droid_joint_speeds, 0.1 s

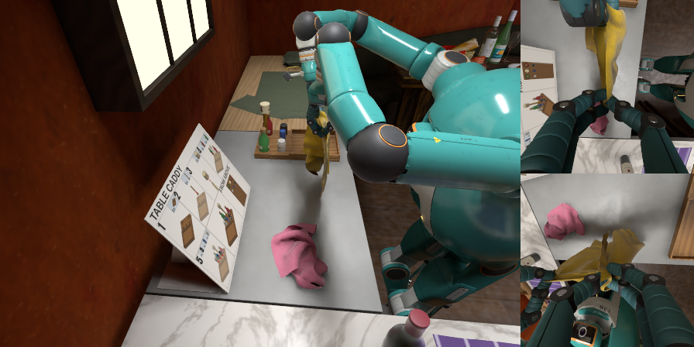R joints 110 64 -72 98 124 -90 153, 428 -113 305, -17 25 -95, -5 -97 -25, 0, tips 0 -7 145, 12 7 145, -12 4 146. L joints 107 41 -56 98 -76 100 -96, 414 0 309, -1 -14 -99, -100 -1 1, 0, tips 0 6 144, 12 -6 147, -12 -4 146. Torso joints 463. Base. Camera 484 719 711, 11 -78 -61, -99 -11 -4

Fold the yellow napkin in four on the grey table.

[0.07, -0.04, 0.03, -0.05, 0.06, -0.07, 0.04, 1.00, 0.000, 0.000, 0.000, 0.000, 0.000, 0.000, 0.000, 0.000, 0.000, 0.15, 0.10, -0.11, -0.03, 0.17, -0.05, -0.05, 1.00, 0.000, 0.000, 0.000, 0.000, 0.000, 0.000, 0.000, 0.000, 0.000, 0.005, 0.000, 0.000, 0.00]
